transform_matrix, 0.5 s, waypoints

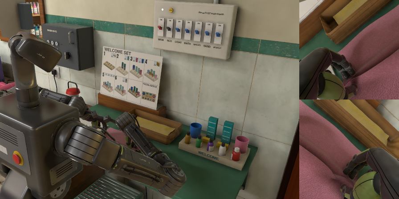R 430 -108 876, -1 5 -100, 99 11 0, 17, tips 15 32 124, 23 65 125, 6 64 124, -10 41 65, -21 39 59. L 436 99 876, 1 -6 -100, -99 11 -2, 16, tips 16 -34 123, 23 -65 125, 6 -65 124, -10 -41 64, -21 -39 58. Base. Camera -416 -701 1559, 79 48 -39, 53 -85 4
right matrix: -0.108 0.994 -0.006 0.430 0.993 0.108 0.055 -0.108 0.055 0.000 -0.998 0.876; gripper: 0.017; thumb: 0.015 0.032 0.124; index: 0.023 0.065 0.125; middle: 0.006 0.064 0.124; ring: -0.010 0.041 0.065; little: -0.021 0.039 0.059
left matrix: -0.107 -0.994 0.010 0.436 -0.992 0.106 -0.062 0.099 0.061 -0.017 -0.998 0.876; gripper: 0.016; thumb: 0.016 -0.034 0.123; index: 0.023 -0.065 0.125; middle: 0.006 -0.065 0.124; ring: -0.010 -0.041 0.064; little: -0.021 -0.039 0.058
base: 0.000 0.000 0.000

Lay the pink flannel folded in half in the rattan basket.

right matrix: -0.109 0.994 -0.013 0.429 0.993 0.110 0.052 -0.108 0.053 -0.007 -0.999 0.873; gripper: 0.000; thumb: 0.018 0.057 0.115; index: 0.021 0.052 0.122; middle: 0.005 0.051 0.120; ring: -0.010 0.041 0.059; little: -0.021 0.040 0.054
left matrix: -0.106 -0.994 0.004 0.435 -0.993 0.105 -0.059 0.099 0.058 -0.010 -0.998 0.872; gripper: 0.000; thumb: 0.018 -0.057 0.115; index: 0.022 -0.053 0.121; middle: 0.006 -0.053 0.120; ring: -0.010 -0.040 0.058; little: -0.020 -0.041 0.054
